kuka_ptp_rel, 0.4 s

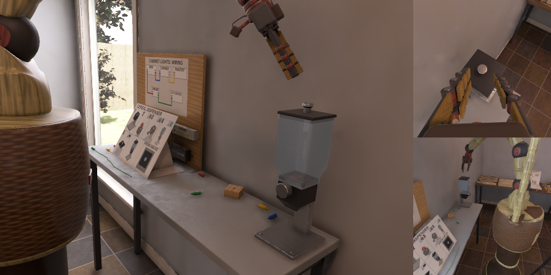R joints 8 15 14 97 -32 26 49, 728 -159 495, 48 -30 -83, -52 -85 0, 44. Torso joints 410. Camera 282 -881 511, 28 93 -25, 96 -28 5

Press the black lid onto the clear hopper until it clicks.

END
